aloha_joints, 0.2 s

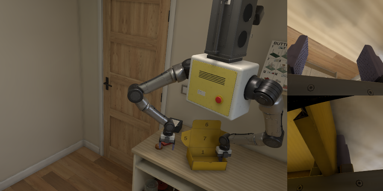R joints 35 7 -107 77 35 -64 39, 260 27 27, 0 0 -100, 79 -61 1, 10. L joints -60 36 -16 118 3 -52 76, -20 307 101, 0 0 -100, 63 -77 0, 80. Torso joints 761. Base. Camera -1137 -660 1076, 62 69 -38, 76 -65 6
[-1.049, 0.634, -0.280, 2.060, 0.057, -0.904, 1.335, 0.86, 0.615, 0.128, -1.861, 1.338, 0.619, -1.112, 0.687, 0.10, 0.761, 0.000, 0.000, 0.000]

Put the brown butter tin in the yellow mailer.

[-1.028, 0.784, -0.259, 1.962, 0.191, -0.778, 1.288, 0.86, 0.599, 0.116, -1.866, 1.296, 0.623, -1.085, 0.673, 0.09, 0.760, 0.000, 0.000, 0.000]
